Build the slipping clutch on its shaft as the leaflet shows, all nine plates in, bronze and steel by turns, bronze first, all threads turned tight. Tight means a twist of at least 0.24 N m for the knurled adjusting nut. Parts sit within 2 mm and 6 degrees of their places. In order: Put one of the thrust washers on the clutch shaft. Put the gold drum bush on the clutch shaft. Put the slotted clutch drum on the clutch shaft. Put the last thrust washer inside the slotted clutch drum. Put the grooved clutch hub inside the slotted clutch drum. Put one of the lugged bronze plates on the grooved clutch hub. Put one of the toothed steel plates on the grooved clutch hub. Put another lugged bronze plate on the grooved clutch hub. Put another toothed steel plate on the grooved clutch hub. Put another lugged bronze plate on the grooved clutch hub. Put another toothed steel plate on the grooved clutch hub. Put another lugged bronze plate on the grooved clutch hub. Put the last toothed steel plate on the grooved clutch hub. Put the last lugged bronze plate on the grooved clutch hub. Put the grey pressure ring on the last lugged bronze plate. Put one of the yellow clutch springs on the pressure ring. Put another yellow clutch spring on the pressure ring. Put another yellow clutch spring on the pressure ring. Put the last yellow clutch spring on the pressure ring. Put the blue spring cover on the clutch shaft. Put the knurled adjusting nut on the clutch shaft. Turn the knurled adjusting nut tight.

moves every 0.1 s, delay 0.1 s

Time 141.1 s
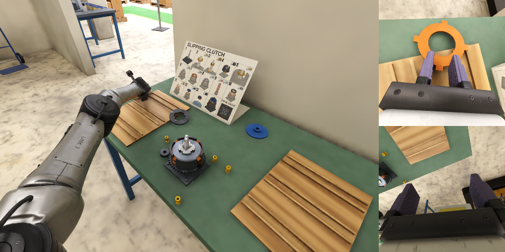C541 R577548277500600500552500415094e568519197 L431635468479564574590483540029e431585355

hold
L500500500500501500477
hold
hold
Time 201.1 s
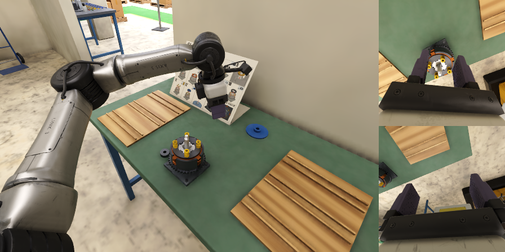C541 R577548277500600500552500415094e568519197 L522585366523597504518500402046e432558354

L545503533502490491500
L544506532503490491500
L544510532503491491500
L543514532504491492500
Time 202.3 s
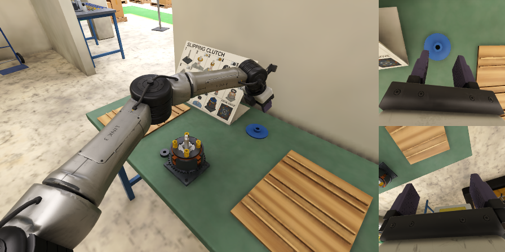C541 R577548277500600500552500415094e568519197 L570609402548582531555499416046e476569349

L515546513506491493500
L509543509506491493500
L504536506506491493500
L502527504506491493500
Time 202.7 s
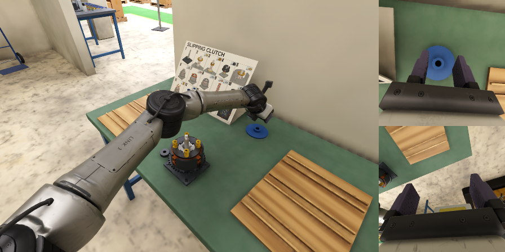C541 R577548277500600500552500415094e568519197 L574624406550575543564500423046e480576348

L501517502505493495500
hold
L500502500501499499500
hold
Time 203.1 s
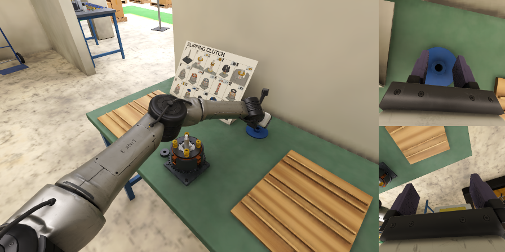C541 R577548277500600500552500415094e568519197 L575630407551569551570500429046e480579348

hold
hold
L499503501500495500500
L499506502500490500500
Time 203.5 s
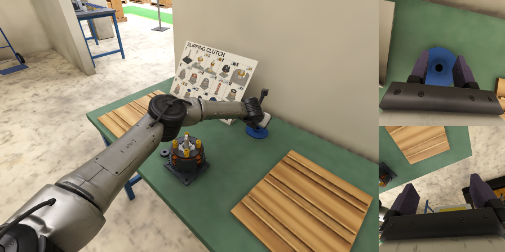C541 R577548277500600500552500415094e568519197 L575630407551569551571500429046e480579348

L499509501500488500500
L500510500500489500500
L499513500500493501500
L499516500
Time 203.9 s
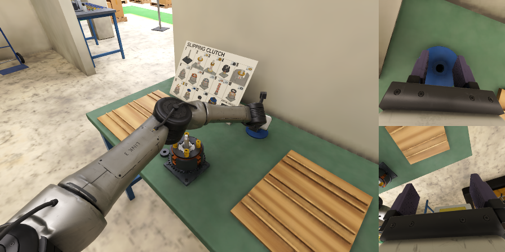C541 R577548277500600500552500415094e568519197 L574634408542569558581500441046e483580346

L499512500
hold
hold
L501500501500500500473
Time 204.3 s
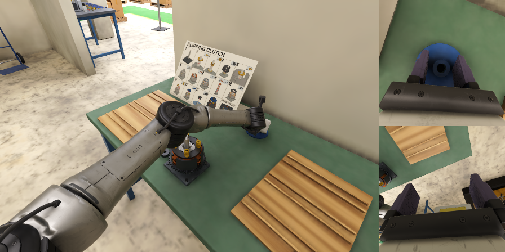C541 R581548277500600500552500415094e572519198 L578638408541570559581501442046e489583346

L500500500
hold
hold
hold
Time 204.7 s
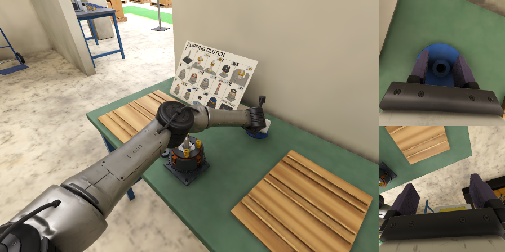C541 R577548277500600500552500415094e568519197 L574638407541570559582501442043e485583345

hold
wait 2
L500499500
L500491500500501500500
L499480499500502500500e493485504
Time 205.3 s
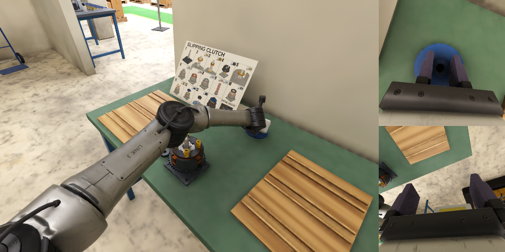C541 R577548277500600500552500415094e568519197 L574638407541570559581501442029e484582345

L494467496500506499500e479475511
L486459492500510499500
L475459485500512500500
L467462479500512500500
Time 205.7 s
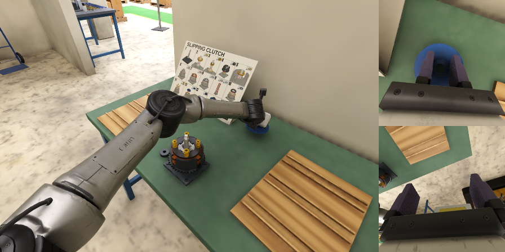C541 R577548277500600500552500415094e568519197 L571627405546569555577500436029e477575349

L462466475500512500500
L460469474500512500500
L459473474500512500500
L458475473500512500500e442492502
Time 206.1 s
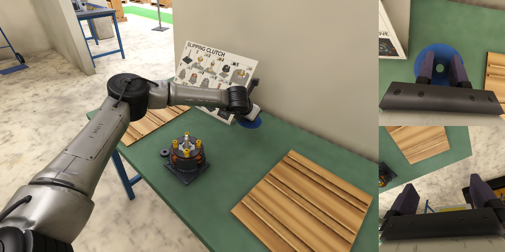C541 R581548277500600500552500415094e572519198 L559611395556569546563500422029e451566356

L457477472499512500500
L456479471499512500500
L455481471500512500500
L455482471500512500500
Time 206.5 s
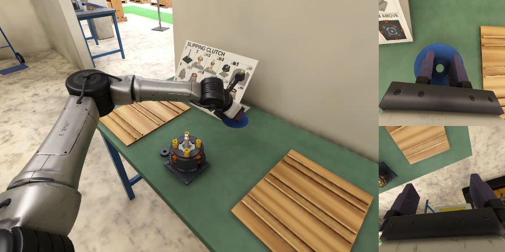C541 R581547277500600500552500415094e572519198 L541602383563570535549500413029e428566355

L455484471500512500500
L454485470500512500500
L454487470500512500500
L454489470500512500500
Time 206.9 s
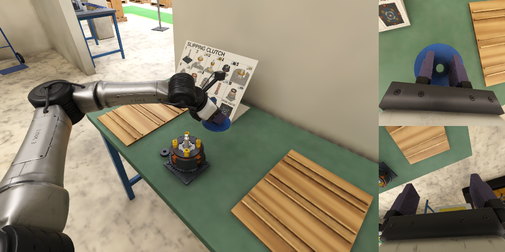C541 R577548277500600500552500415094e568519197 L520597371567570526536500407029e408571350

L457492473500512500500
L463495476500512500500
L473500482500512500500
L482505488500510500500e484512488
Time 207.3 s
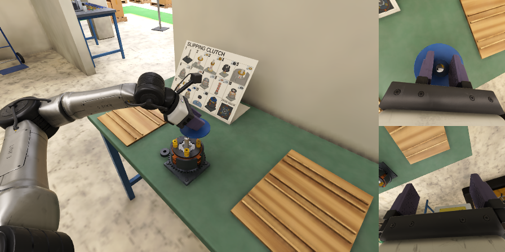C541 R581547277500600500552500415094e572519198 L506594361570570514520500402029e395578342

L491504494500506499500e492509493
hold
L500499500500501500500
hold
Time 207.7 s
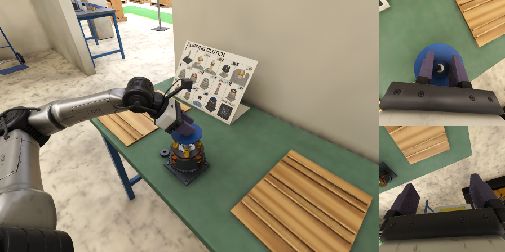C541 R581548277500600500552500415094e572519198 L502596357572569508510500401029e390582339

hold
L499507501
L499514501
L499512500
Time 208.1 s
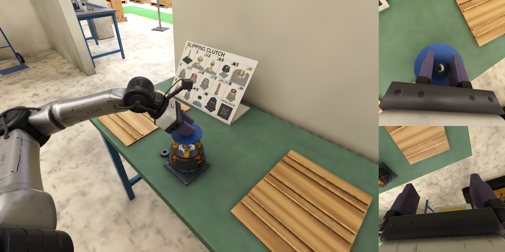C541 R577548277500600500552500415094e568519197 L497597356572569507510500400029e386583338

L499505500
L499503501
L500504501
L500506500
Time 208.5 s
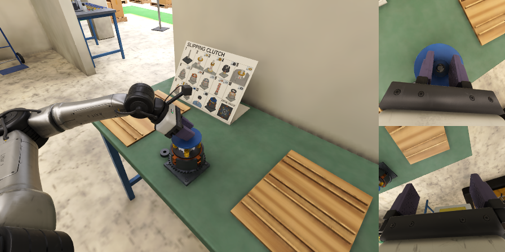C541 R581548277500600500552500415094e572519198 L501601357572569507510500400029e389583338

L500506500
hold
hold
hold
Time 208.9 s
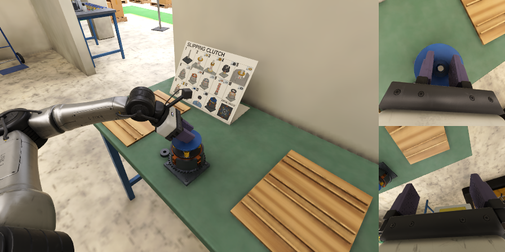C541 R581548277500600500552500415094e572519198 L501603357572569507510500400029e389583338

hold
L500503500
L500508500500500500513
L500507500
hold
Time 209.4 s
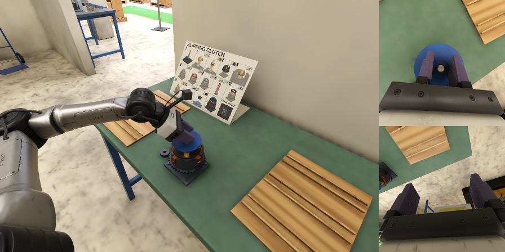C541 R577548277500600500552500415094e568519197 L497606356572570507510500400029e385583337

hold
hold
hold
L499499500
